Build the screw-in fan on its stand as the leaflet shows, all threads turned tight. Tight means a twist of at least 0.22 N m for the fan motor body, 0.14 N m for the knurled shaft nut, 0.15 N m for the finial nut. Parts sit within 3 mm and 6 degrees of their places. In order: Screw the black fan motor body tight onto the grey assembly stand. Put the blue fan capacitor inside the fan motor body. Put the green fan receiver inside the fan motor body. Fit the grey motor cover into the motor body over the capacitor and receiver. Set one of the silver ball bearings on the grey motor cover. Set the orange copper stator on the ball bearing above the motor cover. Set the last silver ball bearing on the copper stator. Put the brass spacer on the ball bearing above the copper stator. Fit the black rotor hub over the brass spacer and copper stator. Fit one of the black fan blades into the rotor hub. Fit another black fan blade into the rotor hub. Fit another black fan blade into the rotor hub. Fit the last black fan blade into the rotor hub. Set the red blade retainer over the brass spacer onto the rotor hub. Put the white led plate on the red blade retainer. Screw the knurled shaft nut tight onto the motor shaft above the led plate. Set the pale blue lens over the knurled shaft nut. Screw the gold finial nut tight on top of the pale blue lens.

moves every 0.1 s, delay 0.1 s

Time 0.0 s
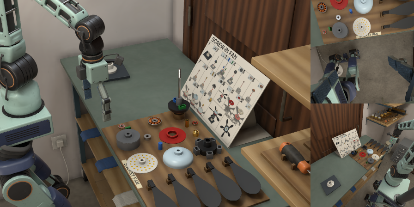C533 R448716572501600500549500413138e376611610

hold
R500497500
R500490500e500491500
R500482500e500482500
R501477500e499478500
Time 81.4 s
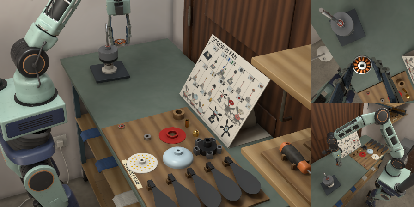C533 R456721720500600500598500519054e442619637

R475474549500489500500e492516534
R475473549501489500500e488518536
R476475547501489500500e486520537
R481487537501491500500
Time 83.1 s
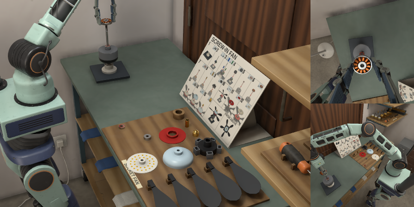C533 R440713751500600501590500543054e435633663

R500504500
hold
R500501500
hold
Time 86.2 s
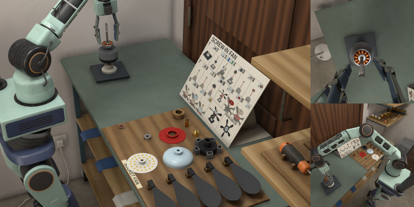C533 R441734745500600501593499537070e440637663

R512513440500518501500
R513517437499519500500e505474460
R512516438499518500500
R511517438499518501500
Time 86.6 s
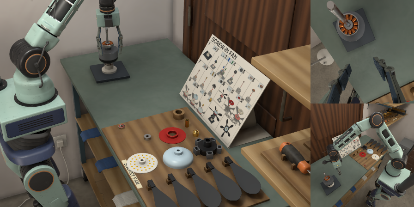C533 R446739719501600501599499511070e442624645

R512517437499519501500
R512517437499519500500
R511517438499519500500
R511517438499519501500
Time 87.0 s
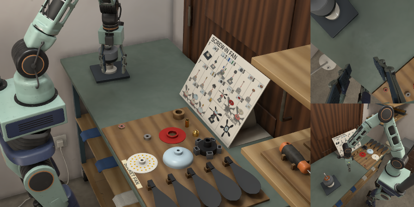C533 R451746692500600501598500482070e440615631

R512516439500518501500
R512516437500519500500e498492476
R511516438499519500500e500495479
R511516439499518500500e501497481
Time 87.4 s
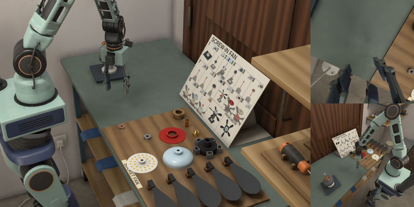C533 R456754664500600502589501455070e437610620

R511518442499517500500
R510521449499515500500
R507523462499512500500
R504523480
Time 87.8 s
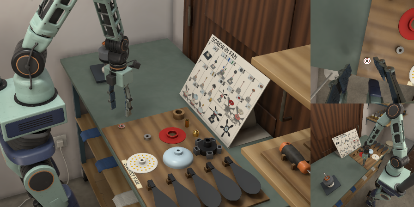C533 R461763640500600502575501434070e440610612

R501517496
R500508501499500499500
hold
hold
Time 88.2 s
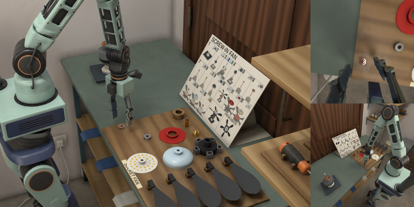C533 R461769637500600501573501432070e445614616

hold
R500507500500500500472
R500514500
R501517501
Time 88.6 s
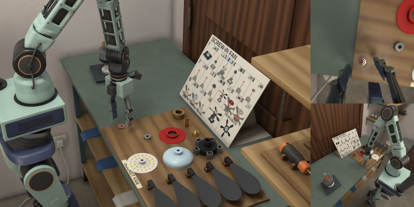C533 R461771637500600501573500432070e445615617

R501515501
R500509500
hold
hold
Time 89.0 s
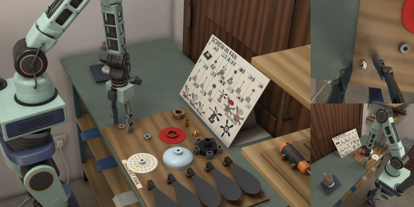C533 R461776637500600501573500432058e449619623

hold
hold
hold
R500500500500500500460
R500500500500500500460
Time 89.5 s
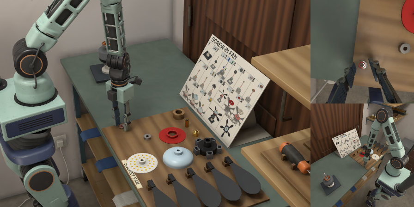C533 R461776637500600501573500432042e449619624

R500500500500500500460
hold
hold
hold
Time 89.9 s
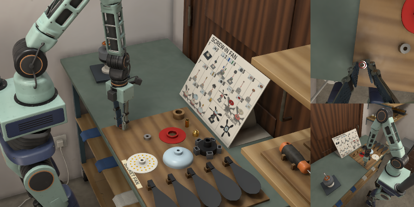C533 R461776637500600501573500432023e449619624

hold
hold
R500492500
R499482503500499500500
R496474518500496500500
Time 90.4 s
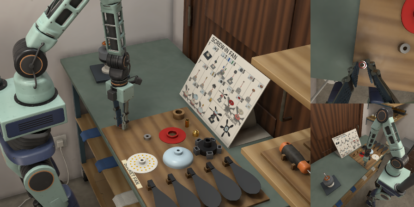C533 R461774637500600501573500432023e448618622

R493470536500493500500
R491469548500490501500
R490469553500489501500
R490469555500489501500
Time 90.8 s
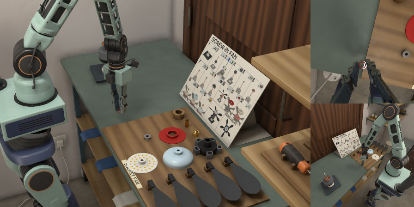C533 R459761651501600501579500439023e440611619

R489468557501489500500e492497506
R489469555501489500500e495499507
R490469555501488500500
R490470556501488501500
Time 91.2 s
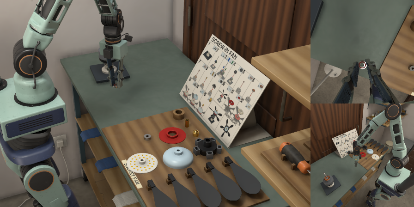C533 R454747676501600500589500454023e435609622

R490469556500489501500
R490468556500489500500
R489469556501489500500
R489469556501489500500
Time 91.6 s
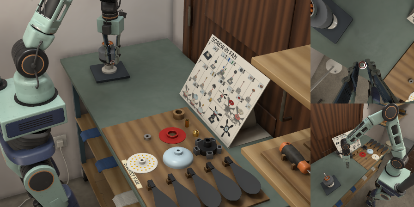C533 R449733700500600500595500470023e435611630

R490468557501489500500
R490468557501488499500
R489469556500488499500
R489469556501489500500
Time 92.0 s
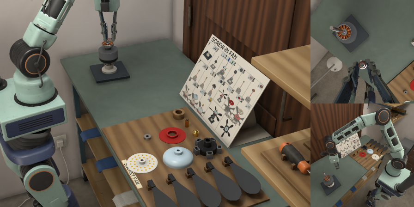C533 R445719725500600501599501487023e435617643

R490471554501490500500e496527538
R493483542501491500500
R495497529501494500500
R498508515501497499500
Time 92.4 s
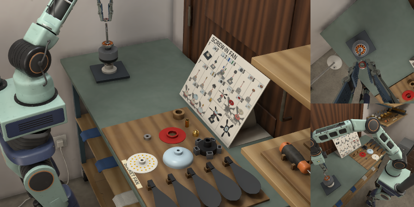C533 R440707747499600500600501503023e434629659

R500514505
R501511500
hold
hold
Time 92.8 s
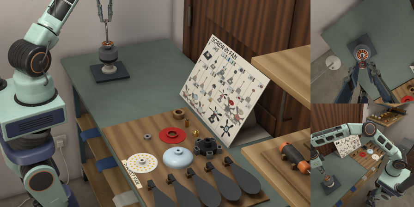C533 R440712751500600501600500505023e433632663

hold
hold
R500502500
R500503500
R500505500
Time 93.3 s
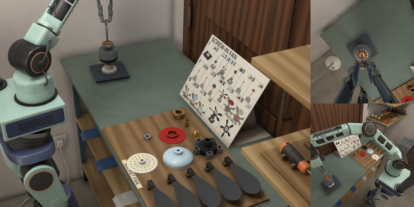C533 R440712751500600501600500505023e433632663

R500506500
R500505500
R500504500
R500503500
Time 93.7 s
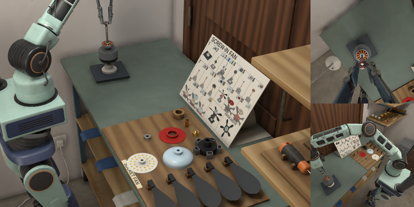C533 R440714751500600501600500505023e434632663

hold
hold
R500507500
R500515500
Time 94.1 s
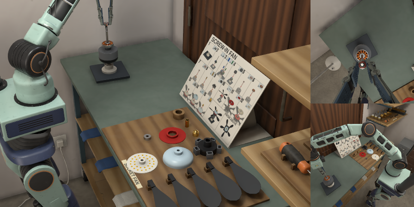C533 R440715751500600501600500505023e434633663

R500526500
R500533500
R500535500
R500531500
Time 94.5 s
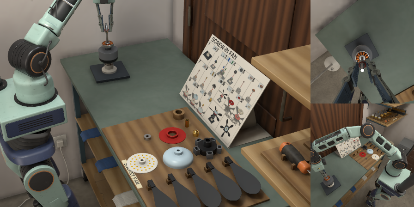C533 R440725751500600501600500505023e435636665

R500522500
R500514500
R500509500
R500507500
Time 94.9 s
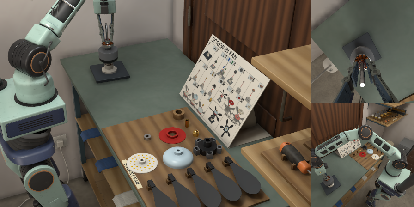C533 R440736751500600501600500505023e436639666

R500504500
hold
hold
R500500500
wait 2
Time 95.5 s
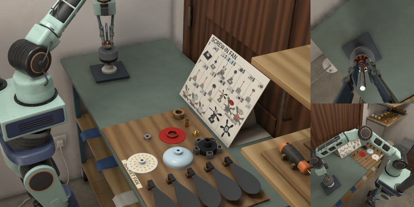C533 R440737751500600501600500505023e436639667

hold
R500500500500500500515
hold
hold
hold
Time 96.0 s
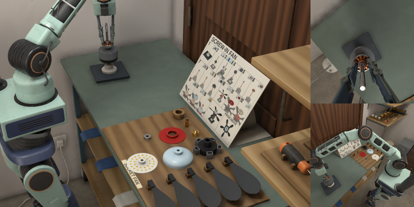C533 R440737751500600501600500505037e436639667

R500497500
R500491500
R500480500
R500467500
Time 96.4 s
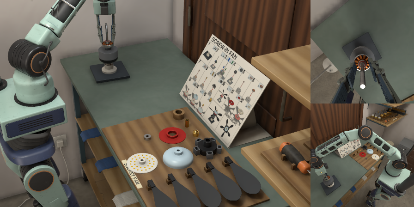C533 R440735751500600501600500505038e436639666

R501457500
R501455498500501500500
R506457492500503500500
R516465480500506500500
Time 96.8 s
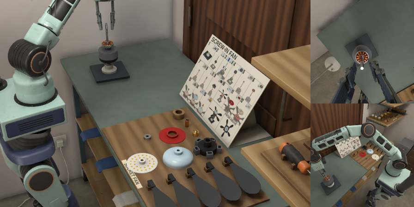C533 R440718751500600501600500505038e433632663

R525479468500510500500
R532500457499513501500e514481466
R537515452499514501500e516484464
R538522452500514500500e512487466
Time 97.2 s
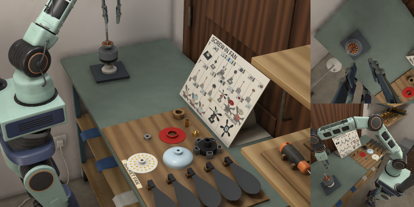C533 R450709737500600501600500490038e436623651

R537523451500515500500e509489468
R538522450499515500500e509491471
R538522451499515500500
R537523452500515500500
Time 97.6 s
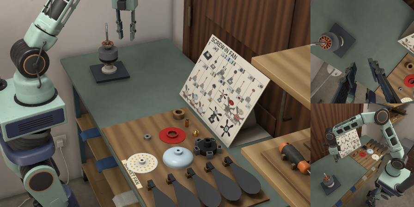C533 R467719716500600501595500469038e441618636

R537523452500515500500
R538522451499515500500
R537522452499514500500
R537523452500514500500
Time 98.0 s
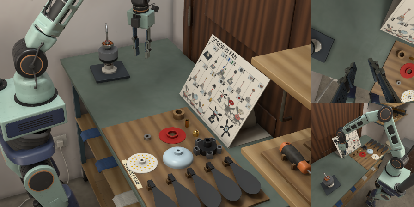C533 R483729694500600501585501448038e444616626

R537522452500515500500e515507480
R537522452499515500500e516509481
R537523451499515500500e516511482
R537522453500514499500
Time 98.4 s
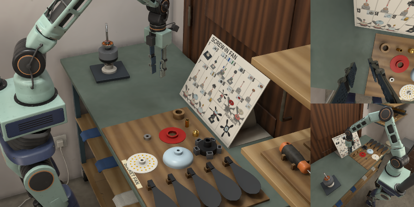C533 R500739673500600501571501430038e451620618

R537522452500514499500
R537522453500515499500
R535523454500514500500
R531526460500512500500
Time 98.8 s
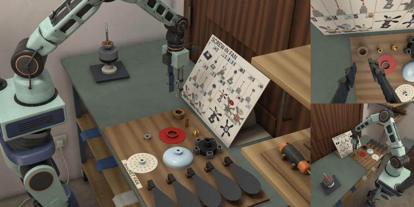C533 R516749651500600501554501416038e458626610

R524527469499509499500
R512524486499505499500
R503518497
hold
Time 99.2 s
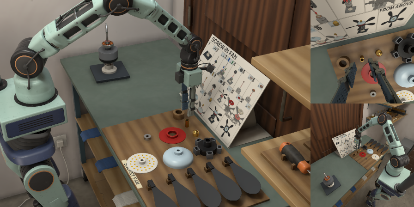C533 R526760638500600501541501409038e465635606

hold
hold
hold
R500507500
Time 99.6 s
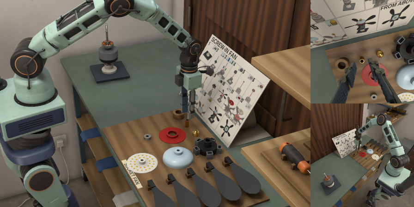C533 R526762638500600501541500409038e466636607

R500513500
R500518500
R500520501
R499519501e507512498
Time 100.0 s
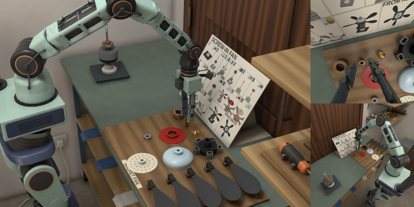C533 R526767638500600500541500409038e467638607

R500514500e505509498
R500507500
hold
R500500500
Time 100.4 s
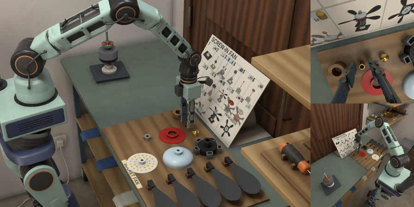C533 R526774638500600500541500409038e470642607

hold
hold
hold
R500500500500500500462
hold
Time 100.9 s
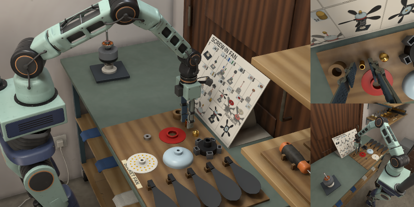C533 R526774638500600500541500409038e470642607

hold
hold
hold
hold
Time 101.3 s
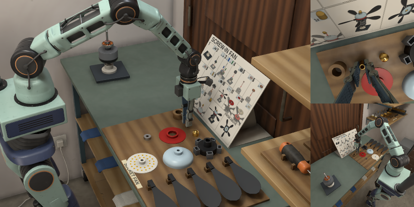C533 R526774638500600500541500409015e470642607

hold
hold
R500492500
R498483503500499500500
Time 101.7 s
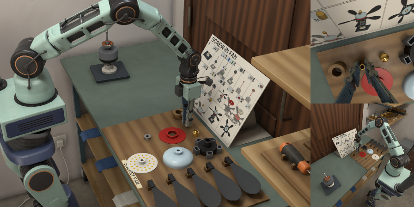C533 R526774638500600500541500409015e470642607

R489475515500496500500
R478473528500493500500
R470472539500490500500
R466473543500489501500
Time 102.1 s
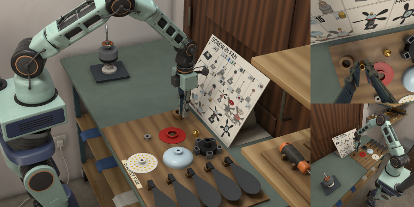C533 R521764644501600501547500412015e465635609

R464474546500488501500
R465475545500489501500
R466474545500489501500e483485515
R466474545500488501500e484487514
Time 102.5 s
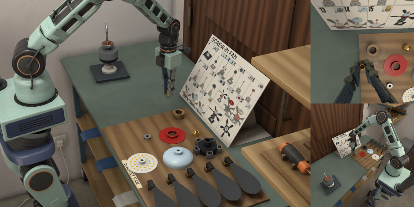C533 R506752664501600501561500421015e456625618

R465474545500488500500e484489515
R465474546500489500500
R465473546500489501500
R465474545500488501500
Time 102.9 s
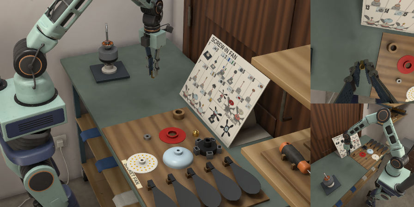C533 R490740685501600501574500433015e449620625

R466474545500488500500
R465473546500488500500
R465474546500489501500
R465474546501489501500
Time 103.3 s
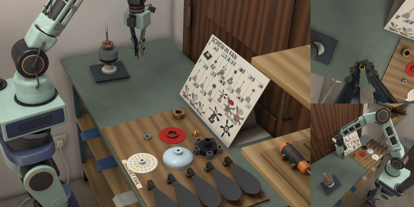C533 R475728705500600500585500448015e442618633

R466475545501489500500
R465474545500488500500e493507524
R466474545500488500500e493510526
R466474546501488500500e490512529
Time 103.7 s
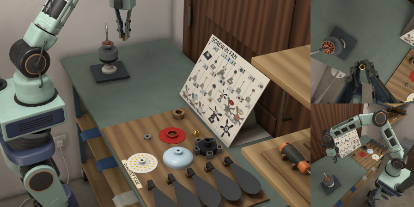C533 R459717725500600500593500463015e438620644

R465475545501489500500
R467476543500489500500
R475488533500491500500
R483502523501495500500
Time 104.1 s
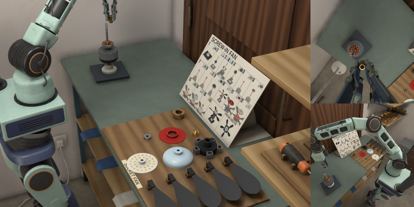C533 R444705745500600500598500481015e433626658

R492511511501498500500
R498514503
R501510500
hold
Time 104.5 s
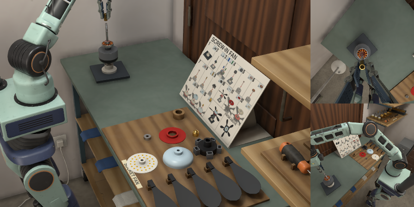C533 R439709751500600500599500485015e431631664

hold
hold
R500501500
R500502500
R500504500
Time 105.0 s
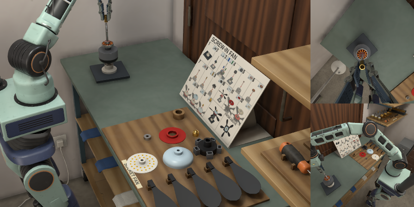C533 R440710751500600500599500485015e431631663

R500505500
R500505500
R500505499
R500504499
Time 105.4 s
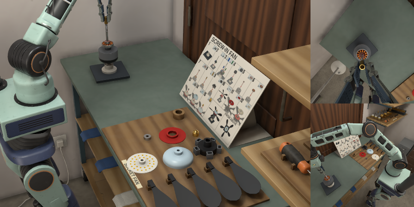C533 R440712751500600500599500485015e431631664

hold
hold
R500506500
R500513500
